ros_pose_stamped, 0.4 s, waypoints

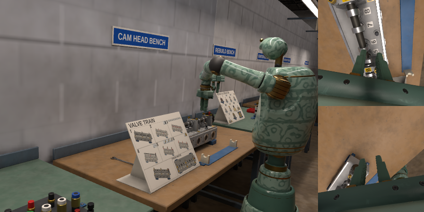R 444 -313 327, -1 0 -100, -82 -57 1, 22. L 459 -3 240, 1 0 -100, -76 66 -1, 22. Base. Camera 120 1770 534, 33 -93 -16, -94 -35 6
right_pose: {position: {x: 0.4436, y: -0.3134, z: 0.3269}, orientation: {x: 0.886, y: -0.464, z: -0.002, w: 0.002}}
right_gripper: {position: 0.0223}
left_pose: {position: {x: 0.4587, y: -0.0025, z: 0.2396}, orientation: {x: -0.415, y: 0.910, z: -0.004, w: 0.002}}
left_gripper: {position: 0.0223}
base: {forward: 0.0000, left: 0.0000, turn_left: 0.000}

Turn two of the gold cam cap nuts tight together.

right_pose: {position: {x: 0.4627, y: -0.2322, z: 0.3080}, orientation: {x: 0.997, y: -0.079, z: -0.002, w: 0.001}}
left_pose: {position: {x: 0.4721, y: 0.0463, z: 0.2380}, orientation: {x: -0.759, y: 0.651, z: -0.002, w: -0.002}}
base: {forward: 0.0000, left: 0.0001, turn_left: 0.000}
